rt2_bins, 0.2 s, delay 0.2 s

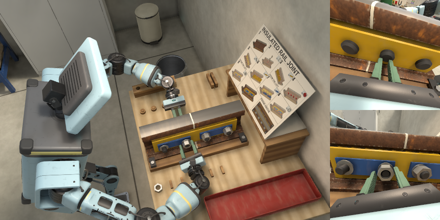R 568 -71 98, -2 100 0, 95 1 30, 49. L 568 78 97, 3 -91 -42, -100 -4 1, 16. Base. Camera 458 -764 1316, 4 61 -79, 97 -21 -12

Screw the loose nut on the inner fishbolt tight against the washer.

0 127 128 128 129 167 127 189 128 128 128 128 128 128 217 128 128 128
